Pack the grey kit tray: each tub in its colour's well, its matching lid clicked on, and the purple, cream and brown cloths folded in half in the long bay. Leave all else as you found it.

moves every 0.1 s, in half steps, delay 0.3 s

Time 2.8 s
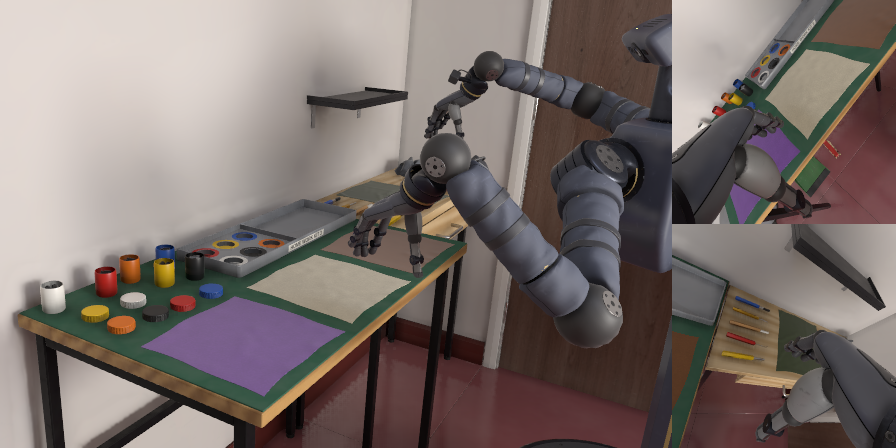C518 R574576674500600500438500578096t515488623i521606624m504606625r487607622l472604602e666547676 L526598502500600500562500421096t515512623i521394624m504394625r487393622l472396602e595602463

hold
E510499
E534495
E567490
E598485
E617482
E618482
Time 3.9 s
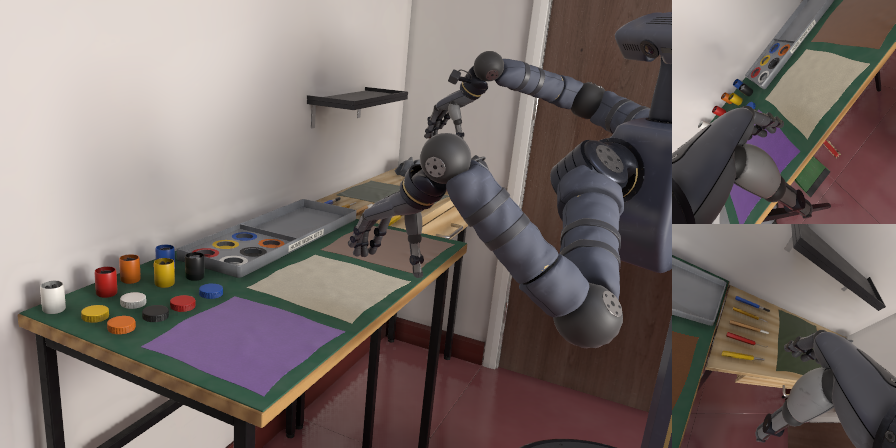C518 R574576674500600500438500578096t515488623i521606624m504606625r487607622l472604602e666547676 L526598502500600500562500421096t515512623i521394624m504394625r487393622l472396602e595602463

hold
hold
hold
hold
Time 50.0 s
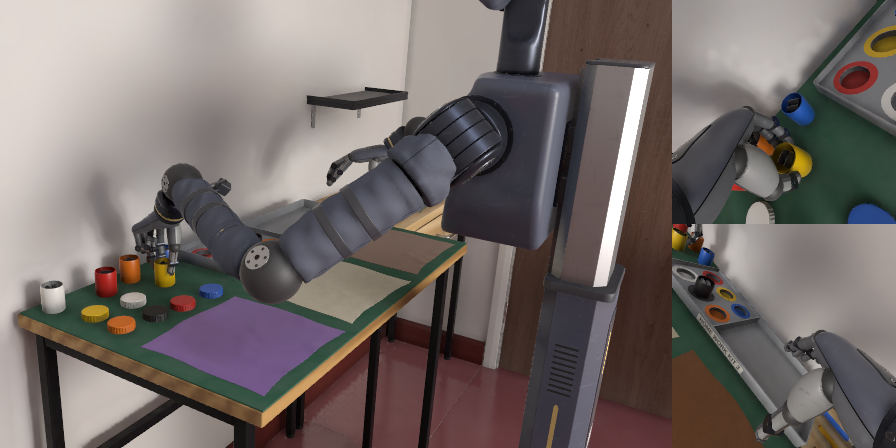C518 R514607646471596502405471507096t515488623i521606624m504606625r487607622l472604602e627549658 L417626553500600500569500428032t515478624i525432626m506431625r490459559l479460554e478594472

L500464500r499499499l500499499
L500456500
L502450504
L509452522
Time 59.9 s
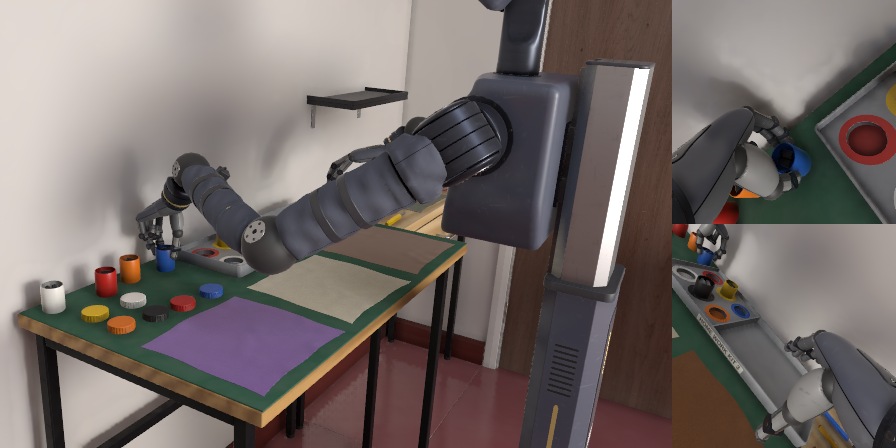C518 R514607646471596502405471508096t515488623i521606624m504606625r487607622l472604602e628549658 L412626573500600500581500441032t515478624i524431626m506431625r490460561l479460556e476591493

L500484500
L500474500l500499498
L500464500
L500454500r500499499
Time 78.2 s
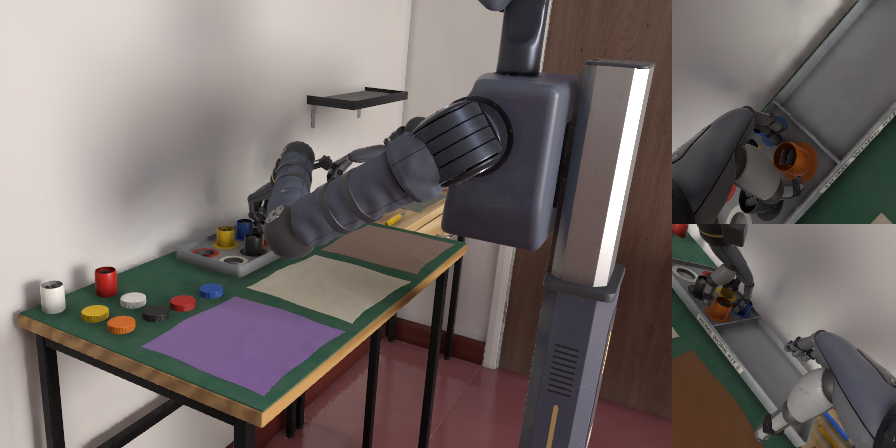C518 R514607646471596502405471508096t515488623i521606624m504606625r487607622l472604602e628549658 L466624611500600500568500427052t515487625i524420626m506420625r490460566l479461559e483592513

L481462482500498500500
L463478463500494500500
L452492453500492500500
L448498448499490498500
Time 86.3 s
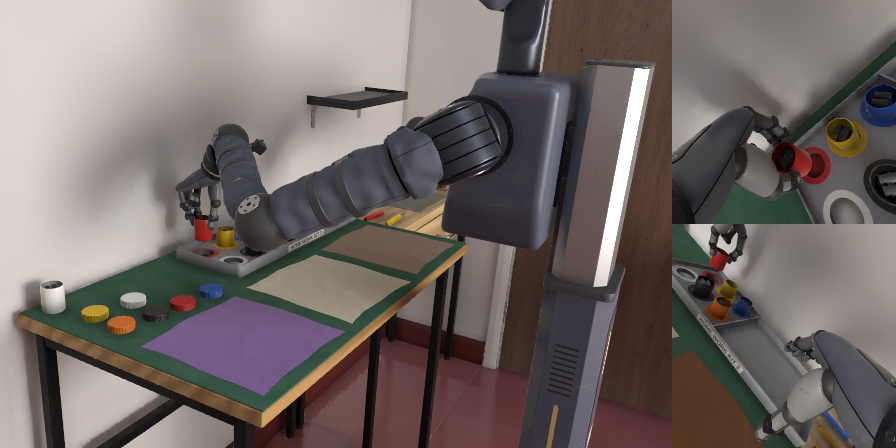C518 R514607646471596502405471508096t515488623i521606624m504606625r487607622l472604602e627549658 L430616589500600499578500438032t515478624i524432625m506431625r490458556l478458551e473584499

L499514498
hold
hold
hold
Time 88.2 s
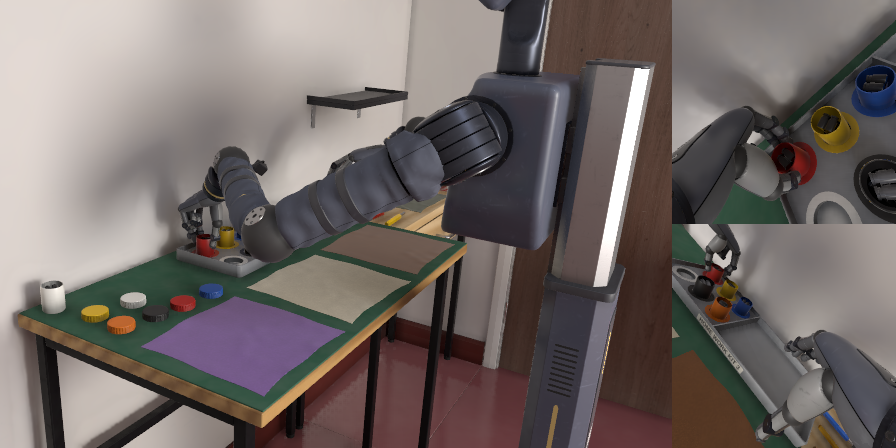C518 R514607646471596502405471508096t515488623i521606624m504606625r487607622l472604602e627549658 L430625590500600500578500438033t515479624i525431625m506430625r490457556l478458551e475588498

Lt500503500i500497500m500497500
Lt500504500i500496500m500496500
Lt500507500i499491500m500492500r500500503l500501504
Lt500505500r500501504l500501503
Lr500501507l501502506
Ll501501503
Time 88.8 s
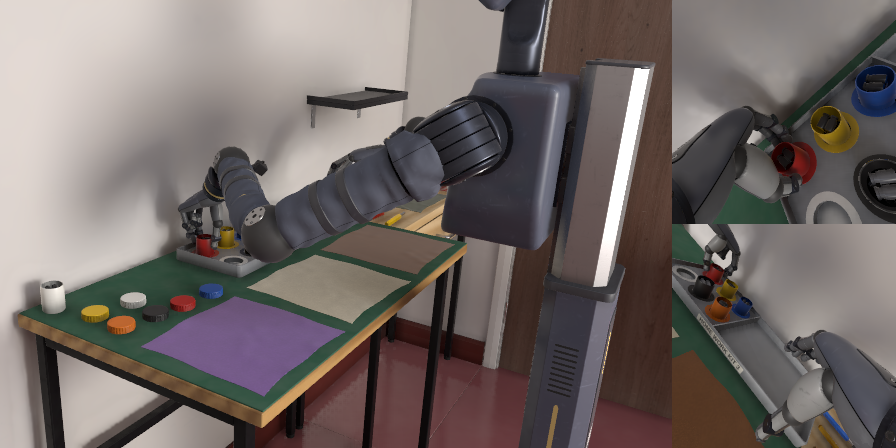C518 R514607646471596502405471508096t515488623i521606624m504606625r487607622l472604602e627549658 L431626590500600500578500438045t515484624i524425625m506424625r490458557l478459552e475588498

Lr500501504l500500503
Lr500500502l500500502
Lr500500502
hold
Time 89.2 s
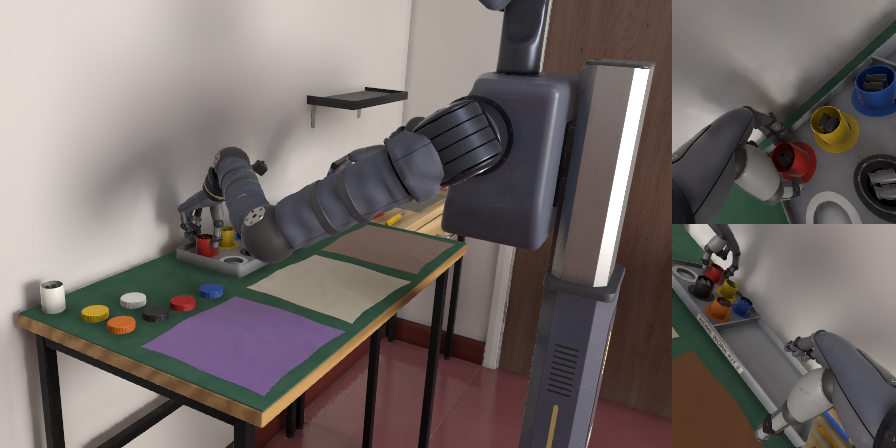C518 R514607646471596502405471508096t515488623i521606624m504606625r487607622l472604602e627549658 L431626590500600500578500438052t515487624i524420625m506420625r490459564l479460557e475588498

Ll500500501
hold
L500494500
L500484500
L500474500
L499468498
L498458496e487478499
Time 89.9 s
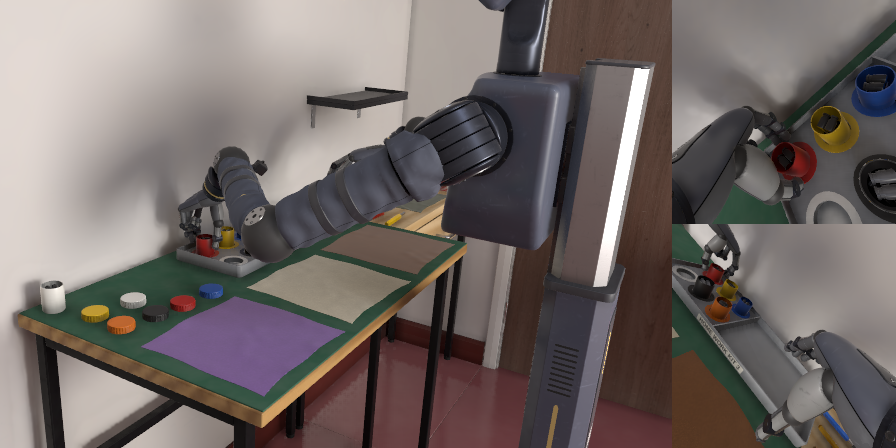C518 R514607646471596502405471508096t515488623i521606624m504606625r487607622l472604602e627549658 L431625590500600500578500438052t515487624i524420625m506420625r490460566l478461559e475588498

L494454492500498500500
L481466475500490500500
L468484459500482500500
L459494448500478500500
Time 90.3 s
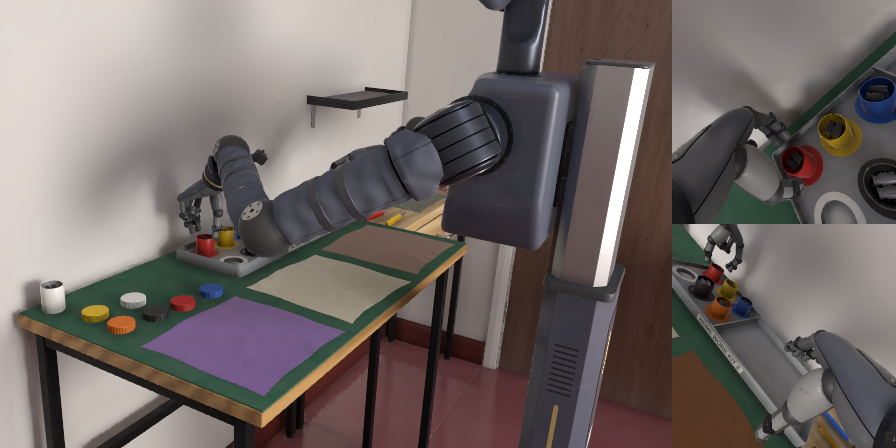C518 R514607646471596502405471508096t515488623i521606624m504606625r487607622l472604602e627549658 L430618590500600500578500438052t515487624i524420625m506420625r490460566l478461559e473585498

L457498444500478500500
L457500444499476498500
L458500446500476500500
L458500446498478501500
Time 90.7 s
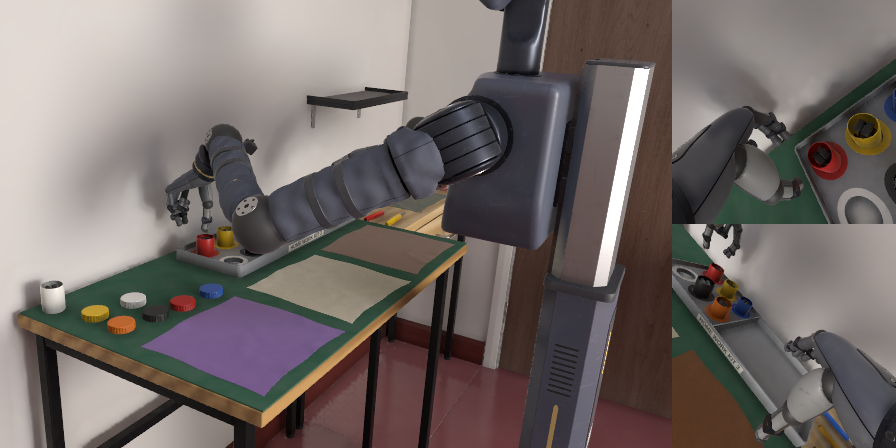C518 R514607646471596502405471507096t515488623i521606624m504606625r487607622l472604602e627549658 L423613580500600500586500449052t515487624i524420625m506420625r490460566l478461559e471583492

L458500446498478501500
L458500446500478500500
L458500446500478500500e493490477
L457498444500478500500
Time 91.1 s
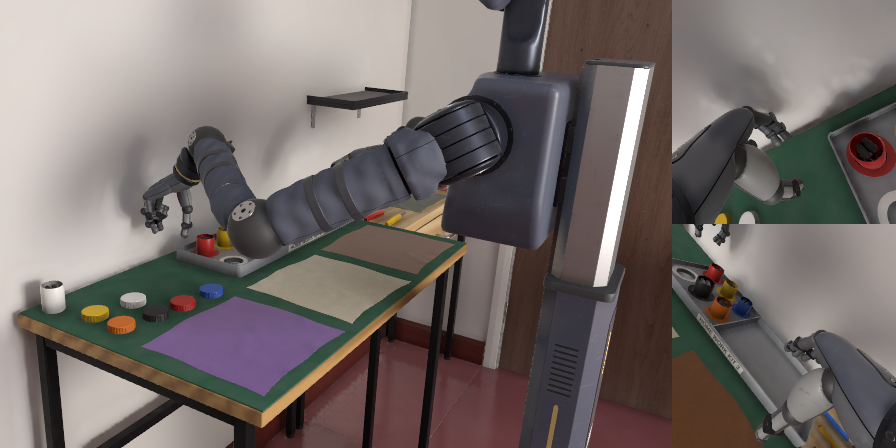C518 R514607646471596502405471507096t515488623i521606624m504606625r487607622l472604602e627549658 L415613570500600500593500463052t515487624i524420625m506420625r490460566l478461559e471583489

L458498446500478500500
L458500446500476500500
L458500446498476501500
L458500446498478501500
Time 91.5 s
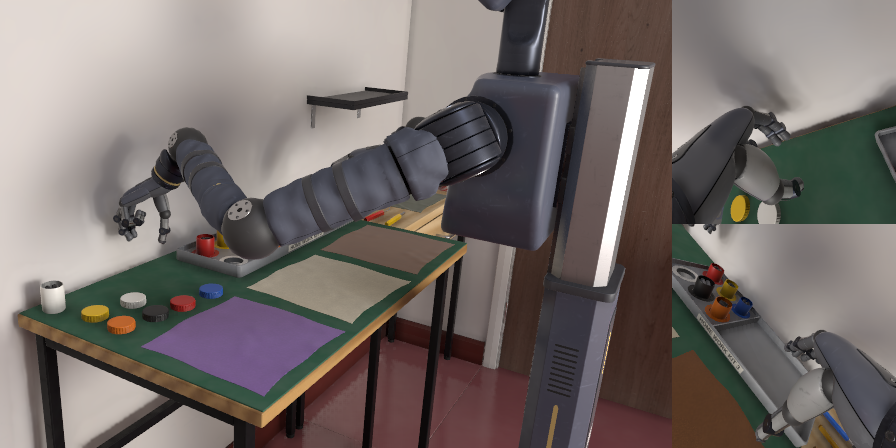C518 R514607646471596502405471508096t515488623i521606624m504606625r487607622l472604602e628549658 L406613558500600500598500479052t515487624i524420625m506420625r490460566l478461559e469582484

L458500446500478500500
L458500446500478500500
L458500446500478500500
L458500446501478502500
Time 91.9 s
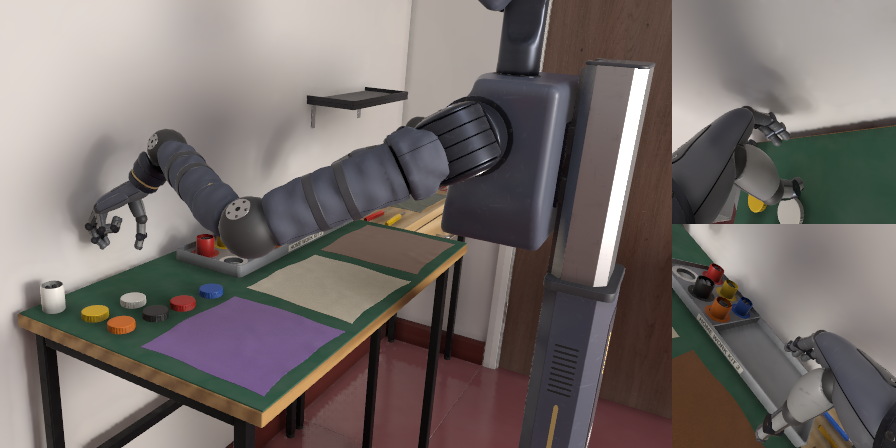C518 R514607646471596502405471508096t515488623i521606624m504606625r487607622l472604602e628549658 L396613546500600500600500496052t515487624i524420625m506420625r490460566l478461559e469580481

L458500446501476502500
L458500446498476501500
L459500448498478501500e490478506
L459506450500480500500e492478506
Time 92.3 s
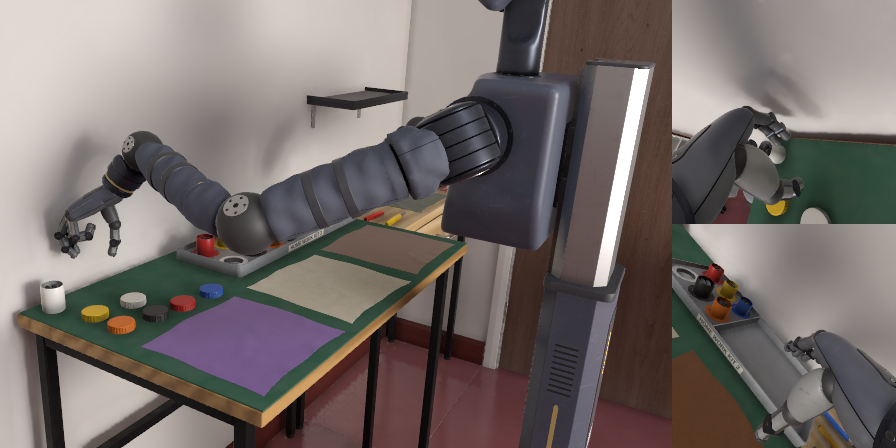C518 R514607646471596502405471508096t515488623i521606624m504606625r487607622l472604602e628549658 L387613534500600501599500513052t515487624i524420625m506420625r490460566l478461559e468578480

L465516454500482500500
L479530472500488500500
L492542490
L497544499499498503500
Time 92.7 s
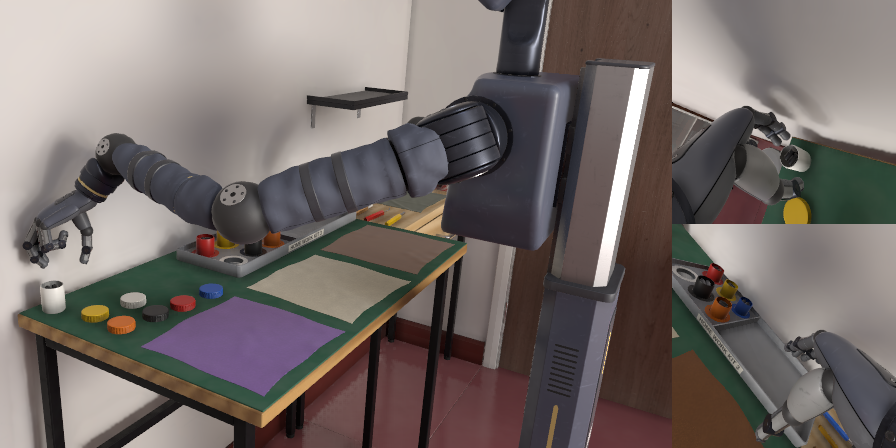C518 R514607646471596502405471508096t515488623i521606624m504606625r487607622l472604602e628549658 L378614523500600500596500529052t515487624i524420625m506420625r490460566l478461559e466574481

L500538500
L502528499500500500500
L500518500
L500510500
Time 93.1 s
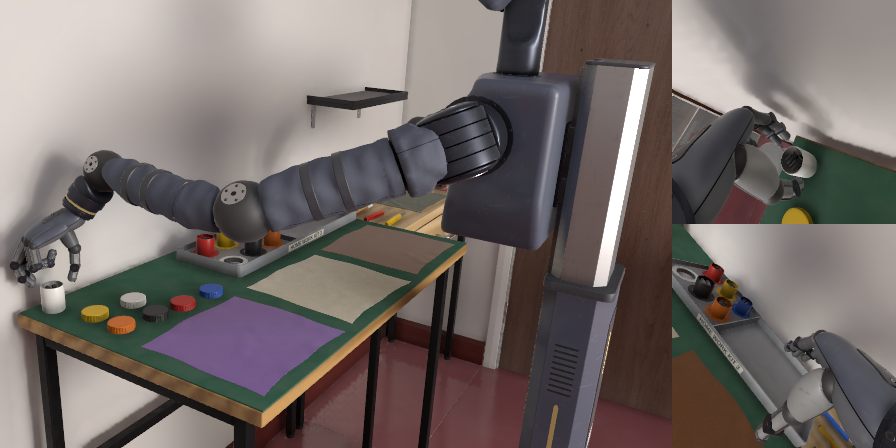C518 R514607646471596502405471508096t515488623i521606624m504606625r487607622l472604602e628549658 L375622519500600500594500535052t515487624i524420625m506420625r490460566l478461559e467575484

hold
hold
hold
Lt500495500i500505500m500505500
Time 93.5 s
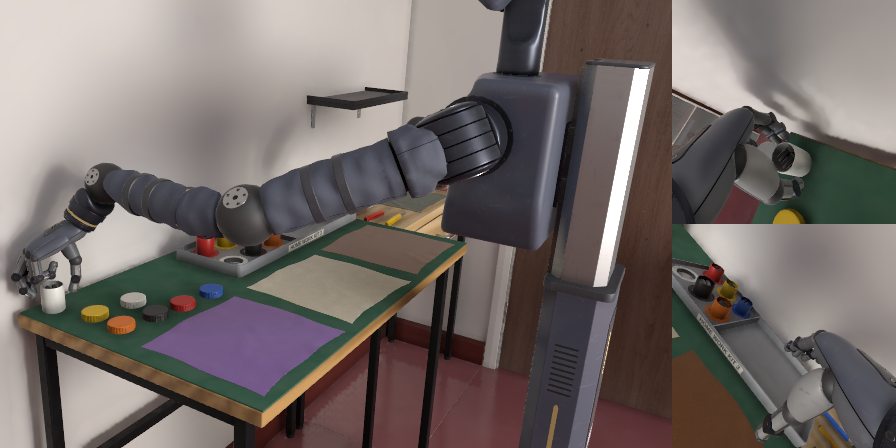C518 R514607646471596502405471507096t515488623i521606624m504606625r487607622l472604602e628549658 L375626519500600500594500535052t515487624i524420625m506420625r490460566l478461559e467577485

hold
Lt500495500i500505500m500504500
Lt500496500i500505500m500504500
Lt500496500i500504500m500504500
Lt500496500i500504500m500504500
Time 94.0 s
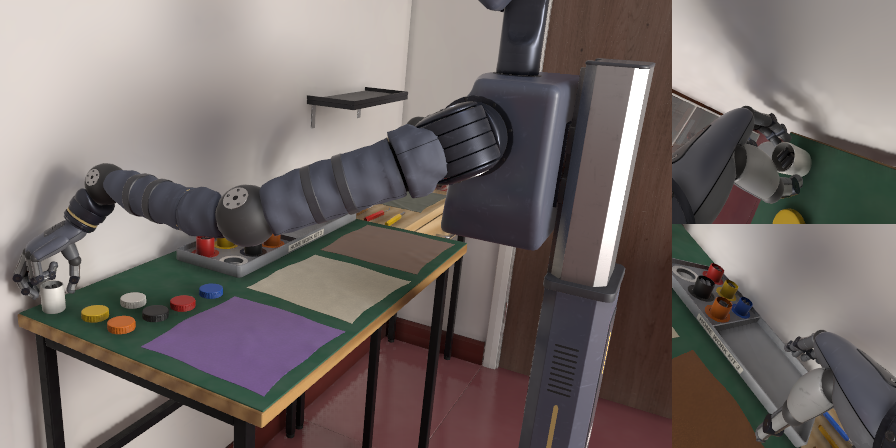C518 R514607646471596502405471507096t515488623i521606624m504606625r487607622l472604602e628549658 L375627519500600500594500535043t515483624i524425625m506424625r490460566l478461559e467577485

Lt500496500i500505500m500504500
Lt500501500i500499500m500504500
Lt500496499i500501499m500501499
Lt501487498i499505499m500504499r500500497l501500498
Lt501481496i499508499m500506498
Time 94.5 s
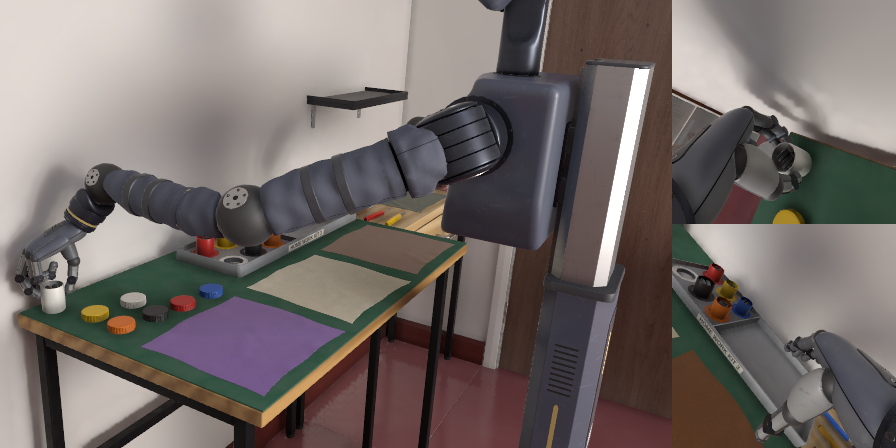C518 R514607646471596502405471507096t515488623i521606624m504606625r487607622l472604602e628549658 L375626519500600500594500535035t515480625i524430626m506429625r490460566l478461559e467577485

Lt501487497i499507499m500506498r500500497l501500497
Lt501486497i499509498m500508498r500500497
Ll500500498
Lr499500497l500500498
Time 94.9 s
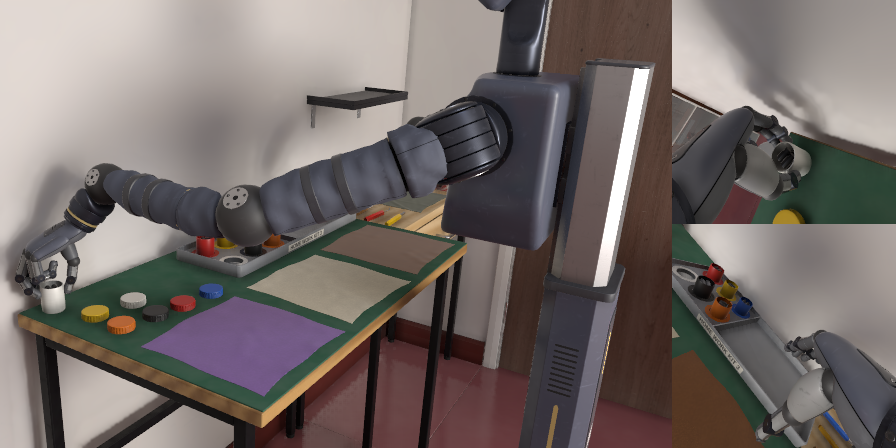C518 R514607646471596502405471508096t515488623i521606624m504606625r487607622l472604602e628549658 L375626519500600500594500535033t515477624i524429625m506429625r491460563l479460557e467577485

Lt501485497l500499498
Lt501484496r500500497l500499498
L500496500r500499497l500499498
L500488500t501483496i499509498m499508497l500499498
L500478500l500499498
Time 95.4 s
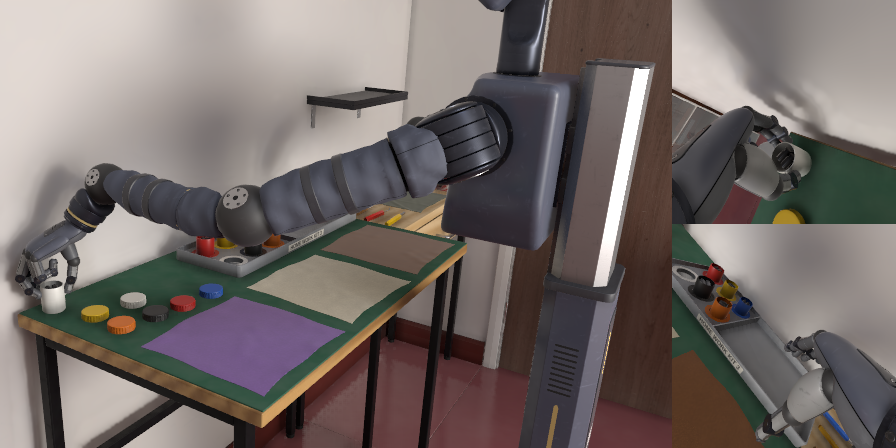C518 R514607646471596502405471507096t515488623i521606624m504606625r487607622l472604602e628549658 L375626519500600500594500535033t515478624i524430625m507430625r490460560l479460554e467577485

L500470500m500509497r500499499
L500460500t501482496
L503452501
L513454510500506500500i499510498r500498499
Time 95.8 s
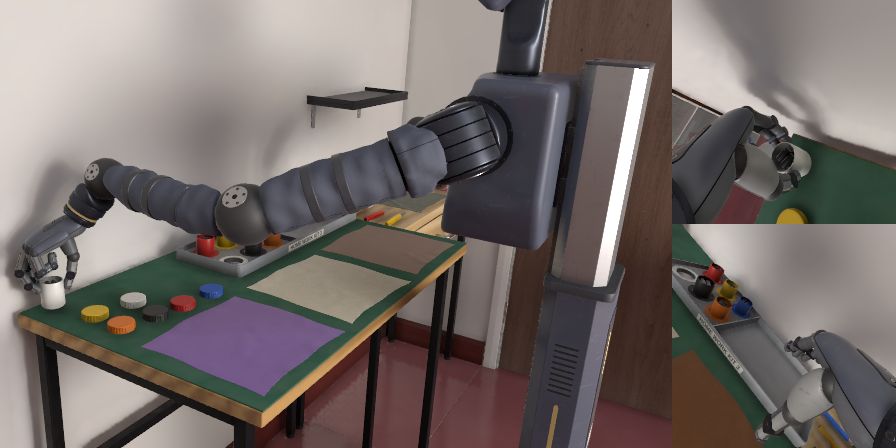C518 R514607646471596502405471508096t515488623i521606624m504606625r487607622l472604602e628549658 L375623519500600500594500535032t515478624i524430625m506430625r490459557l478458551e467576484

L529464523500512500500t502481495
L543478534500516500500t502480495m499509497
L550490542500520500500e507514475
L553498545499522498500
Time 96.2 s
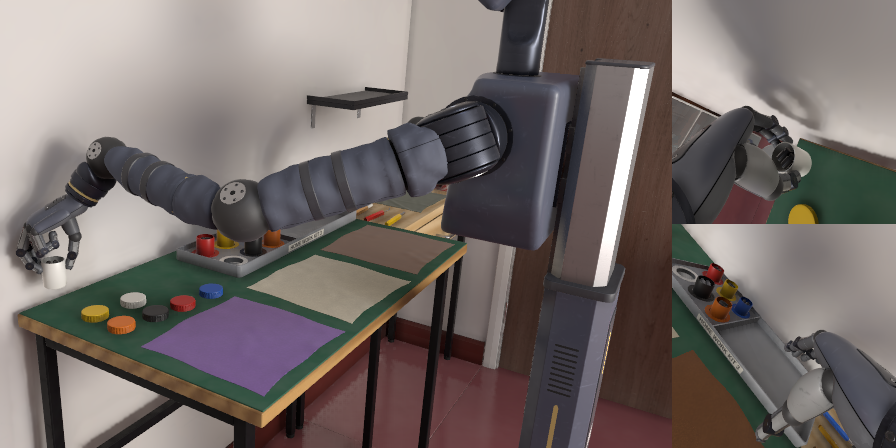C518 R514607646471596502405471508096t515488623i521606624m504606625r487607622l472604602e628549658 L377614520500600500595500532032t515478624i524430625m507430625r490457556l478458551e466574482

L556500546499522498500
L556500546499522498500
L553500545500522500500
L553500545502522499500
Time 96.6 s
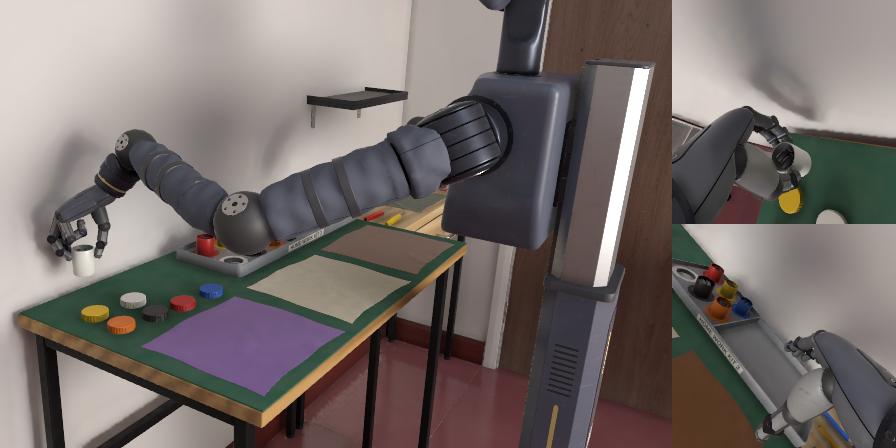C518 R514607646471596502405471507096t515488623i521606624m504606625r487607622l472604602e627549658 L388612530500600500598500517032t515478624i524430625m506430625r490457556l478458551e468577477

L553500545502522499500
L553500545499522498500
L554500547499522498500e502504499
L554500547502522499500e502506499
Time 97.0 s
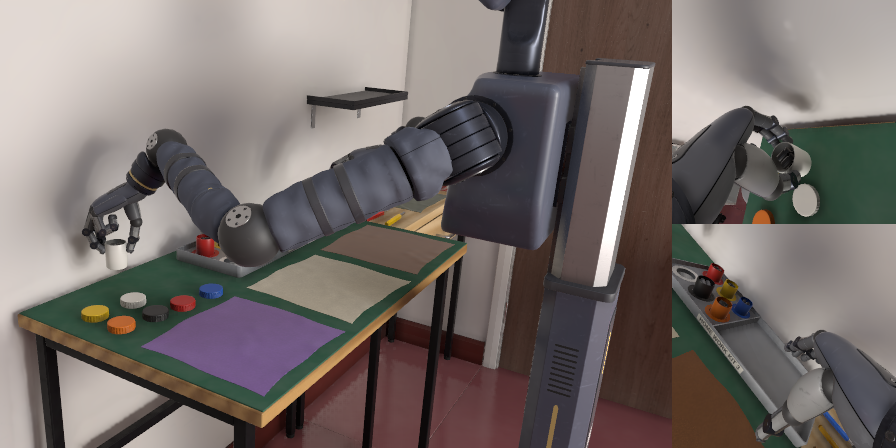C518 R514607646471596502405471508096t515488623i521606624m504606625r487607622l472604602e627549658 L400612539500600500600500501032t515478624i524430625m506430625r490457556l478458551e470581475

L553500543502522499500
L555500544500524500500
L555498544500522500500
L553500545499522498500
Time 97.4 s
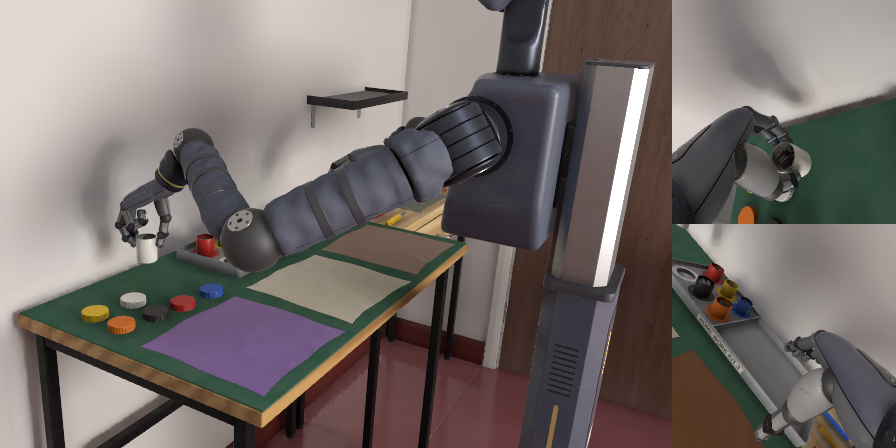C518 R514607646471596502405471508096t515488623i521606624m504606625r487607622l472604602e628549658 L412612550500600500599500484032t515478624i524430625m506430625r490457556l478458551e471583475

L553500545499522498500
L554500547500522500500
L555500544500522500500
L556500546502522499500
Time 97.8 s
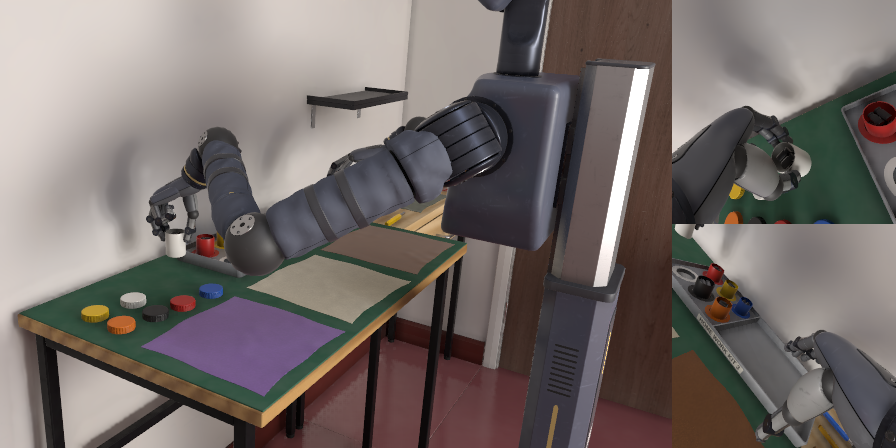C518 R514607646471596502405471508096t515488623i521606624m504606625r487607622l472604602e628549658 L423612559500600500595500468032t515478624i524430625m506430625r490457556l478458551e472585477

L553500545502522499500
L553500545500522500500e500500522
L553500545500522500500
L547506539500520500500
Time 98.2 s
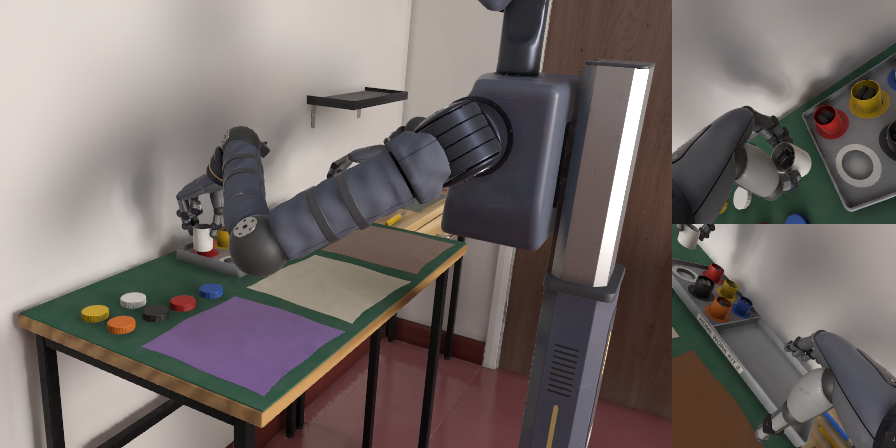C518 R514607646471596502405471508096t515488623i521606624m504606625r487607622l472604602e628549658 L435612569500600500588500452032t515478624i524430625m506430625r490457556l478458551e473587481

L536520528499514498500
L520530517502508499500
L509534507502504499500
L502532499
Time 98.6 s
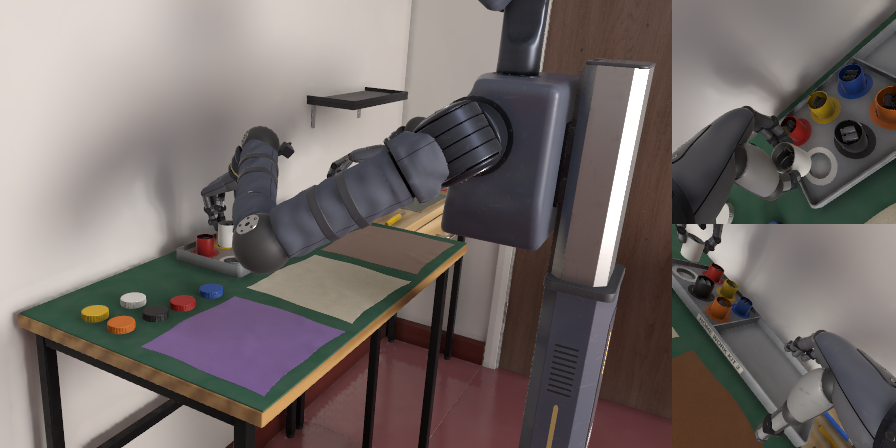C518 R514607646471596502405471508096t515488623i521606624m504606625r487607622l472604602e628549658 L446613578500600500580500440032t515478624i524430625m506430625r490457556l478458551e473588486

L499524498
L500514500
L500504500
Li498511497
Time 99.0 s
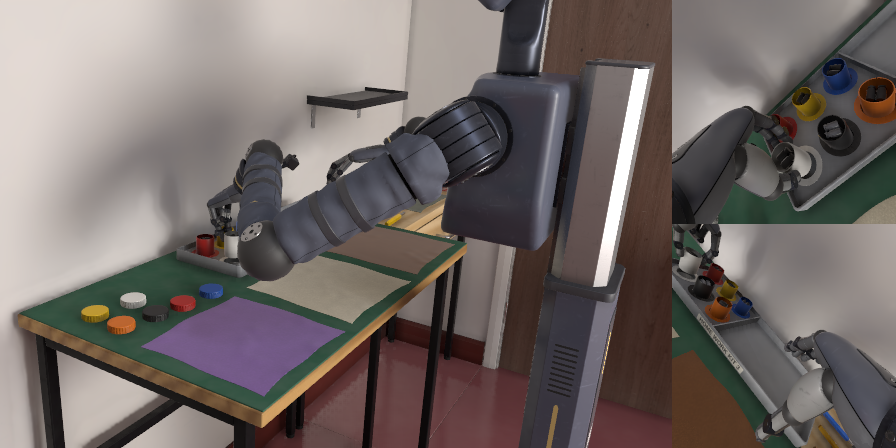C518 R514607646471596502405471507096t515488623i521606624m504606625r487607622l472604602e628549658 L448620580500600500578500437032t515478624i524430625m506430625r490457556l478458551e475591486

L499500498
hold
L500502500
L500504500
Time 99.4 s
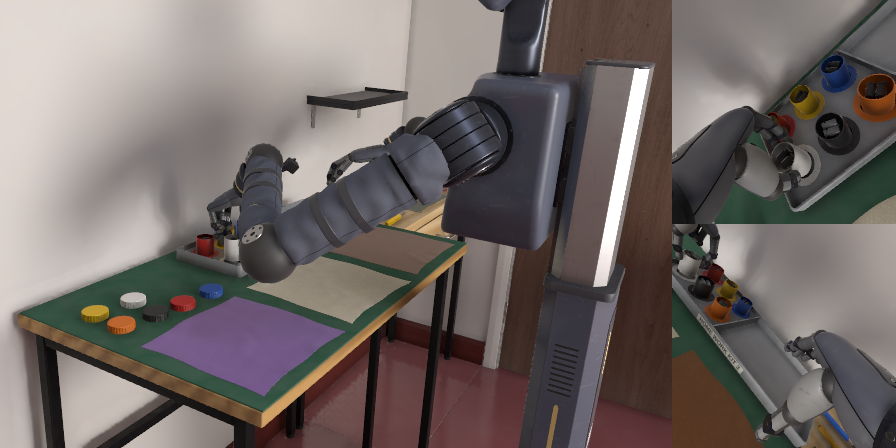C518 R514607646471596502405471508096t515488623i521606624m504606625r487607622l472604602e628549658 L448621580500600500578500437032t515478624i524430625m506430625r490457556l478458551e476592486

L500506500
L500510500
L500512500
L500514500
L500512500
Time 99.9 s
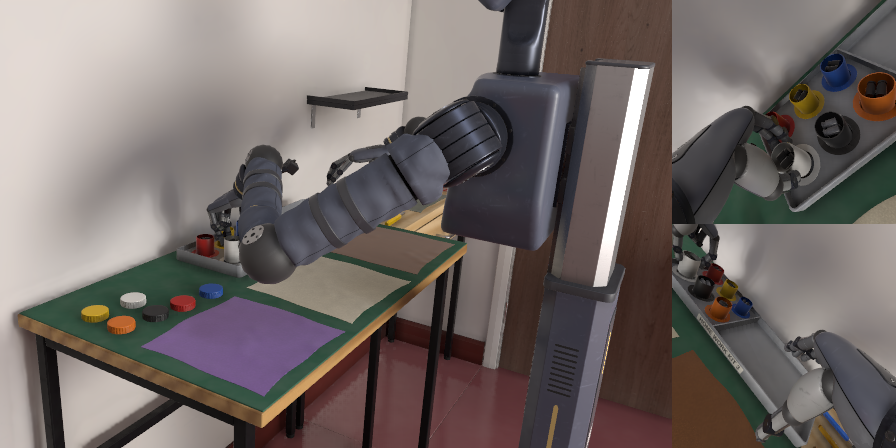C518 R514607646471596502405471508096t515488623i521606624m504606625r487607622l472604602e628549658 L448622580500600500578500437032t515478624i523430625m506430625r490457556l478458551e476592486

L500510500
hold
hold
Lt501485497i499508498m500507498
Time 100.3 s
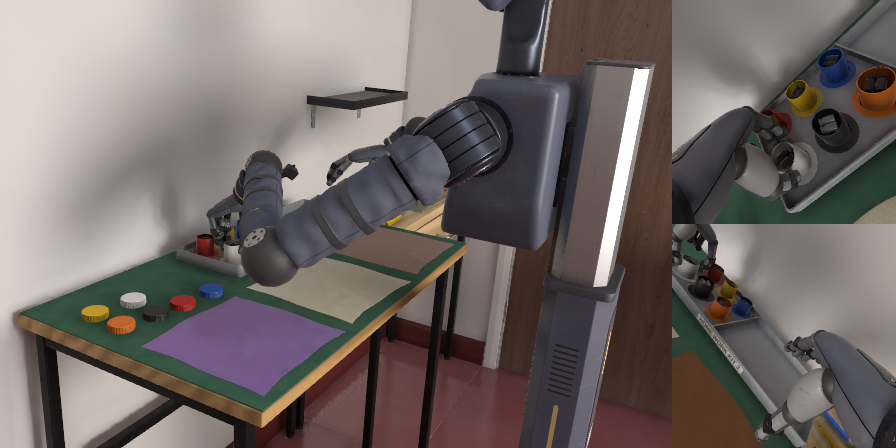C518 R514607646471596502405471508096t515488623i521606624m504606625r487607622l472604602e628549658 L448625580500600500578500437032t515478624i523430625m506430625r490457556l478458551e477594486

Lt500495499i500503499m500502499
Lt500501500i500499500m500499500
Lt500502500i500498500m500498500
Lt500503500i500497500m500497500
Lt500504500i500496500m500496500
Lt500510500i500489500m500489500r500502504l500502504
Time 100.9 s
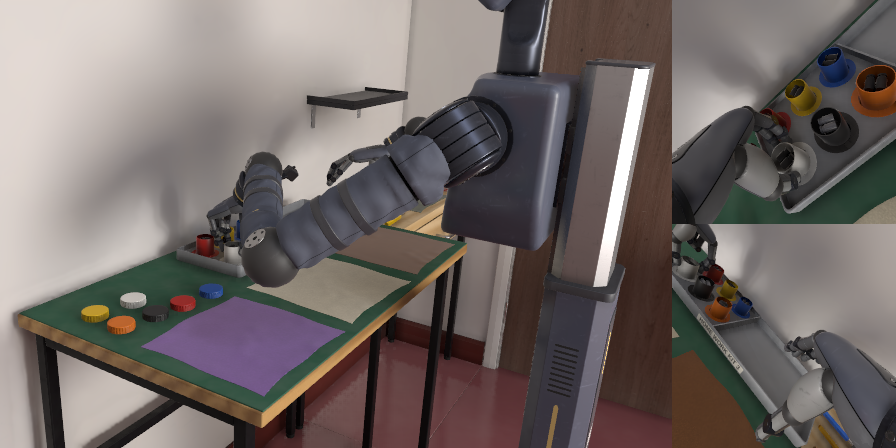C518 R514607646471596502405471508096t515488623i521606624m504606625r487607622l472604602e628549658 L448625580500600500578500437036t515480624i523429625m506429625r490457556l478458551e477594486

Lt500508500l500501503
Lr500502506l501502506
Ll501501504
Lr500500504l500500503
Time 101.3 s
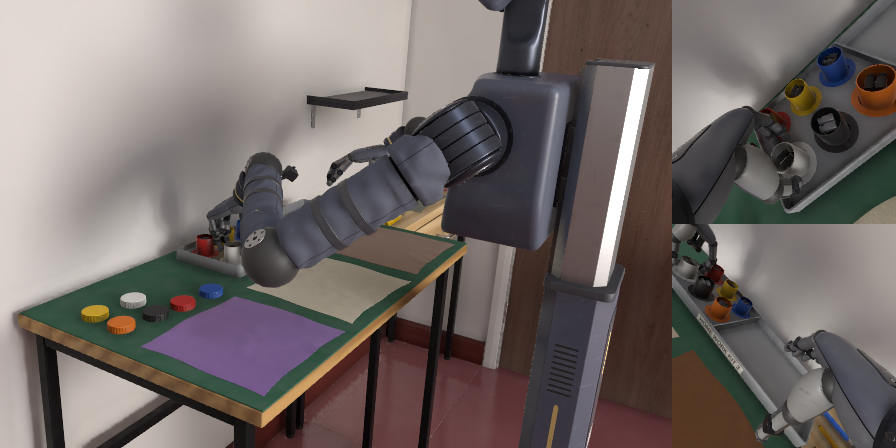C518 R514607646471596502405471508096t515488623i521606624m504606625r487607622l472604602e628549658 L448626580500600500578500437054t515488624i523419625m506419625r490458559l478460554e477594486

Lr500500502l500500502
Lr500500502
Lr500500502
Ll500500501
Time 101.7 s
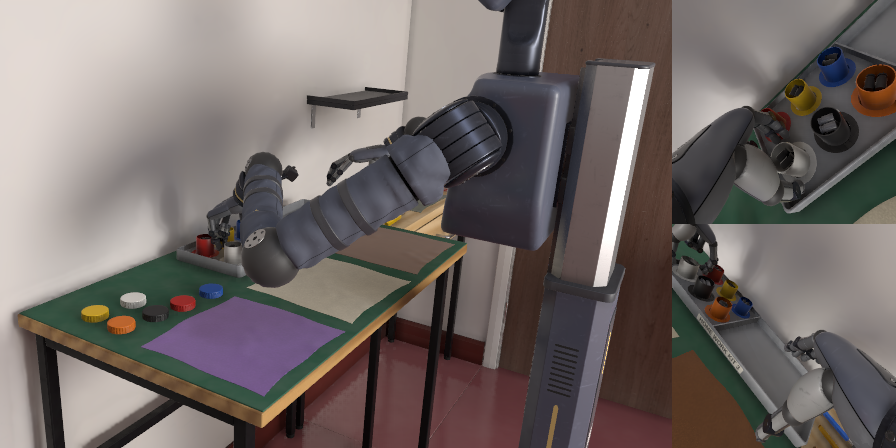C518 R514607646471596502405471508096t515488623i521606624m504606625r487607622l472604602e628549658 L448625580500600500578500437058t515490624i523417625m506417625r490459564l478461558e477594486

Lr500501501
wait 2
L502494499
L502486499
L500476500
L499470498
L498464494
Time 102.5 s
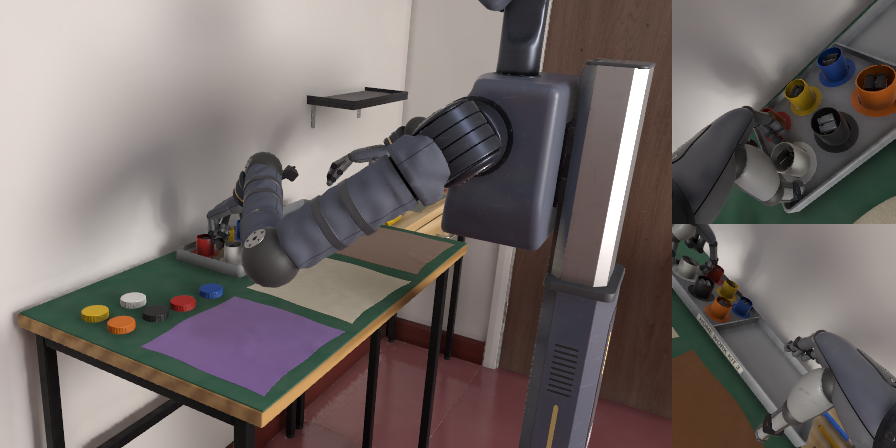C518 R514607646471596502405471508096t515488623i521606624m504606625r487607622l472604602e628549658 L448625580500600500578500437058t515490624i523417625m506417625r490460566l478461560e477593486

L496462484500502500500
L494472466500506500500
L492490445500508500500e493488442
L490500435500510500500
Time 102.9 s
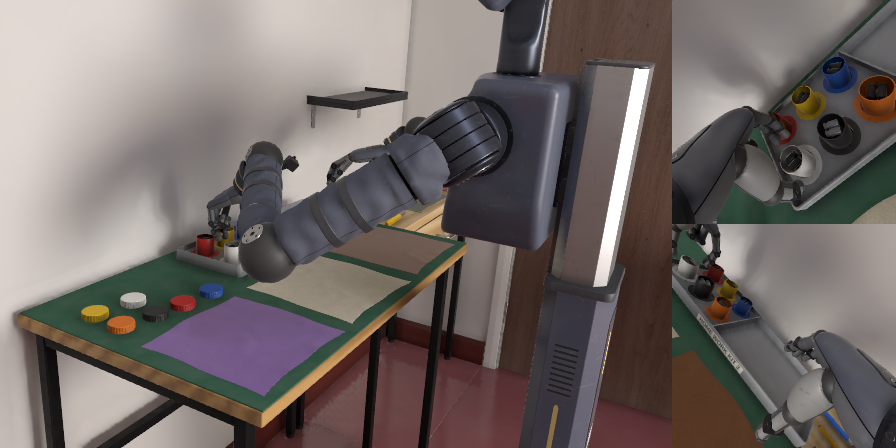C518 R514607646471596502405471508096t515488623i521606624m504606625r487607622l472604602e628549658 L448619579500600500578500437058t515490624i523417625m506417625r490460566l478461560e475591486

L490502435500510500500
L491504437500510500500
L492512438499510498500
L490518439499510498500
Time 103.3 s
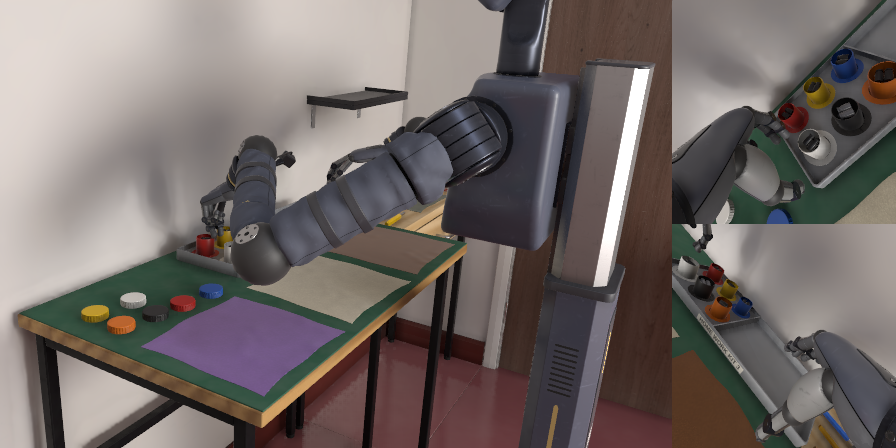C518 R514607646471596502405471507096t515488623i521606624m504606625r487607622l472604602e628549658 L446615569500600500574500433058t515490624i523417625m506417625r490460566l478461560e474589475

L490524441500510500500
L489528444500510500500
L491532447500508500500
L493538464500506500500
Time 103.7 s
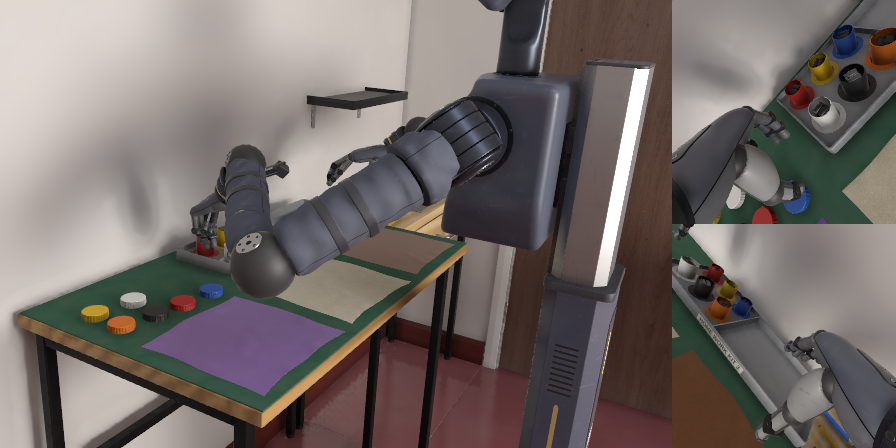C518 R514607646471596502405471508096t515488623i521606624m504606625r487607622l472604602e628549658 L444618554500600500568500427058t515490624i523417625m506417625r490460566l478461560e477587457

L497544482
L500542494
L499534498
L500526500
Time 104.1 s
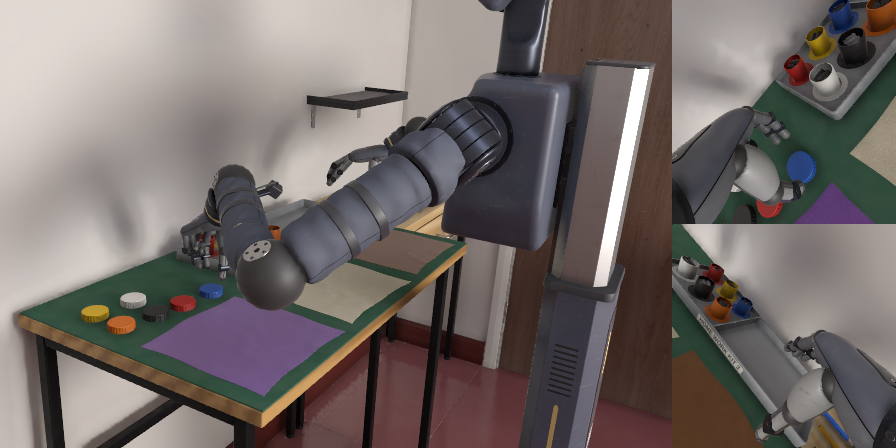C518 R514607646471596502405471507096t515488623i521606624m504606625r487607622l472604602e628549658 L442625545500600500564500423058t515490624i523417625m506417625r490460566l478461560e480586449

L502518499
hold
L501502502
hold
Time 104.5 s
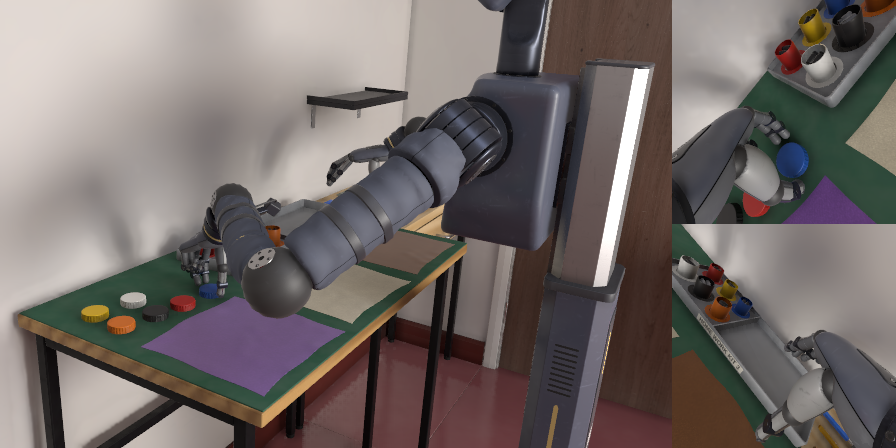C518 R514607646471596502405471508096t515488623i521606624m504606625r487607622l472604602e628549658 L442632544500600500564500423058t515490624i523417625m506417625r490460566l478461560e482588449

L500500500
Lt500495500i500504500m500504500
Li500505500m500505500
Lt500495500i500505500
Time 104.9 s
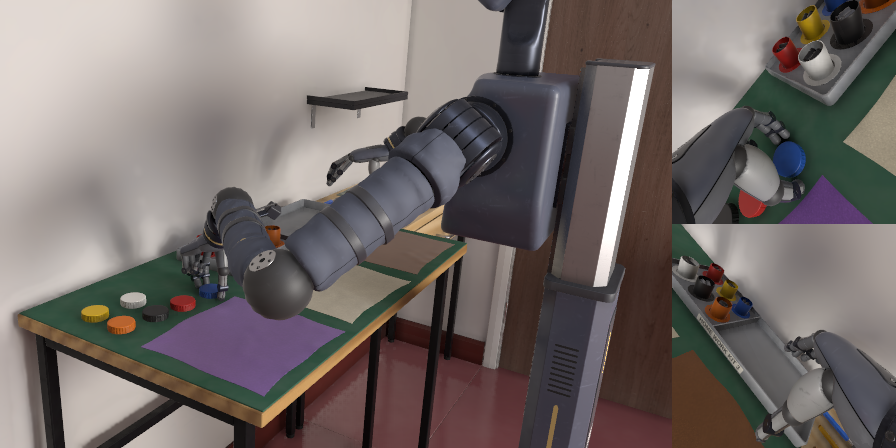C518 R514607646471596502405471508096t515488623i521606624m504606625r487607622l472604602e628549658 L442634544500600500564500423058t515490624i523417625m506417625r490460566l478461560e482589449

Lt500496500i500505500m501505500
Lt500496500i500505500m501505500
Lt500496500i500505500m500504500
Lt500501500i500504500m500505500
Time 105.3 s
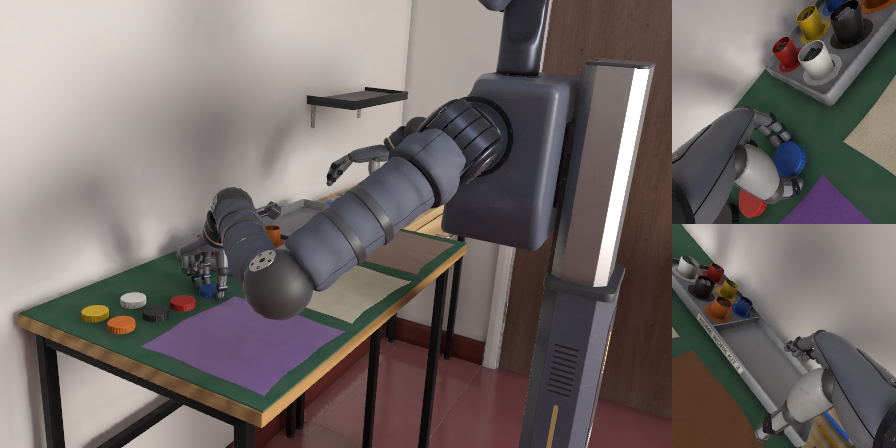C518 R514607646471596502405471507096t515488623i521606624m504606625r487607622l472604602e628549658 L442634544500600500564500423048t515485624i523422625m506422625r490460566l478461560e482589449

Lt500494499m500503499
Lt502478495i499509498m500508497r500499498l501500498
Lt503463489i498515496m499514495r500500497
Lt504462487i498518495m499517494r500500497l501499497
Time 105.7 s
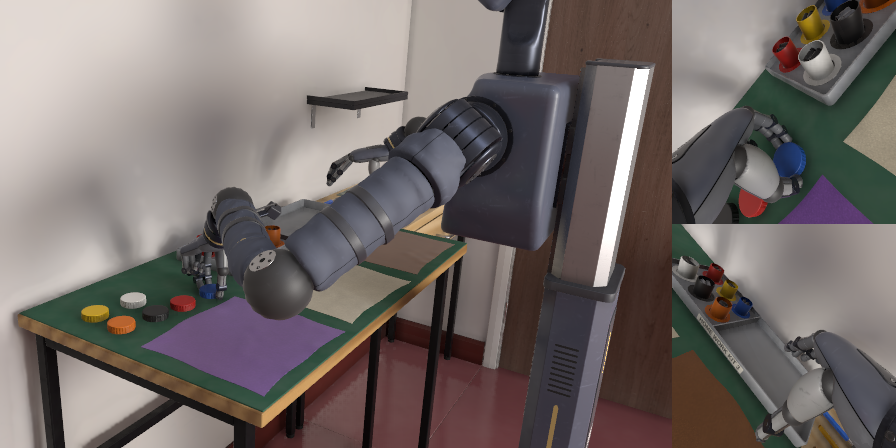C518 R514607646471596502405471507096t515488623i521606624m504606625r487607622l472604602e628549658 L442634544500600500564500423042t515484624i524427625m506427625r490460566l478461560e482589449

Lt504462487i498520495m499519494r500500497
Lr500500497l500500498
Li498520494r500500497l500500498
Lm500519493r500500497l500500498
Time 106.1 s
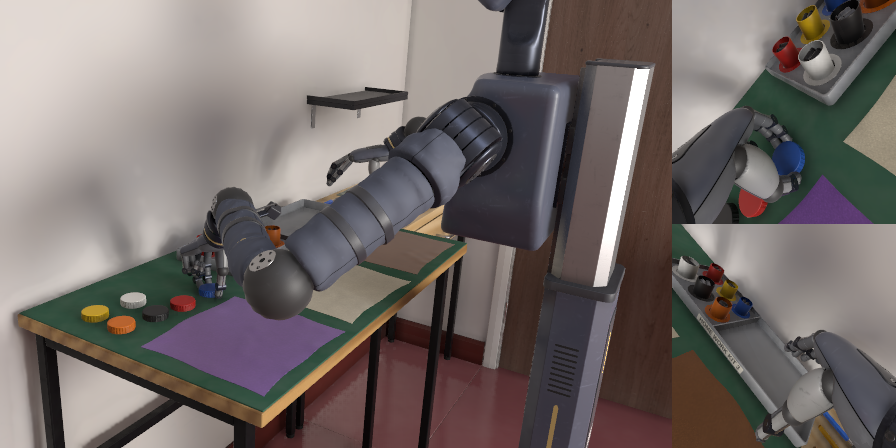C518 R514607646471596502405471507096t515488623i521606624m504606625r487607622l472604602e628549658 L442634544500600500564500423037t515479624i524427625m506427625r491460563l479460557e482589449

L500498500
L500492500i497519495r499499497l500499498
L500484500
L500476500
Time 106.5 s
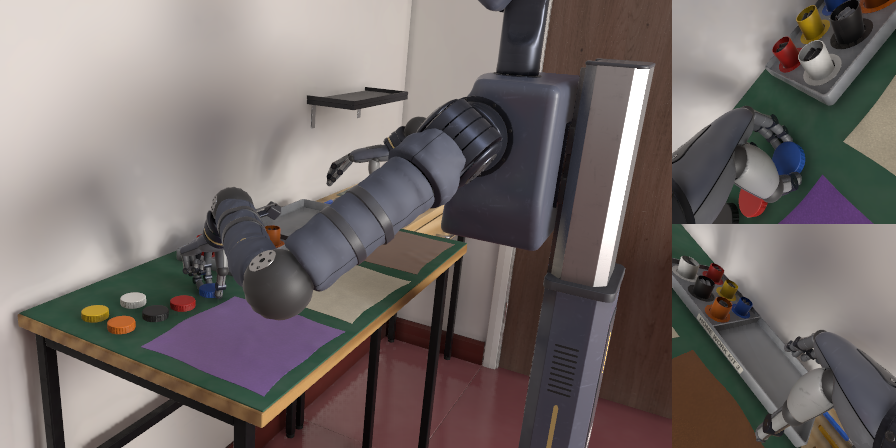C518 R514607646471596502405471508096t515488623i521606624m504606625r487607622l472604602e628549658 L442634544500600500564500423037t515480624i524429625m505428625r491460559l479460554e482589449

L500468500t503461486r500499499l500499498
L500458506
L501454517
L503456533r500498499
